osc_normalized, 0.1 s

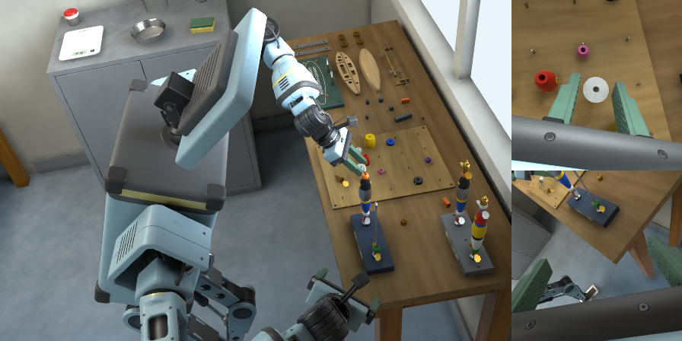R 418 -276 1071, 27 75 -60, 83 -50 -26, 110. L 495 234 917, 61 -15 -78, -25 -97 -1, 37. Base. Camera 392 -972 2126, -12 71 -70, 99 1 -15

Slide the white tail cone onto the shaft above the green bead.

[0.000, 0.000, 0.000, 0.000, 0.000, 0.000, -1.00, -0.002, 0.000, 0.000, 0.000, 0.000, 0.000, 0.39, 0.000, 0.000, 0.000]
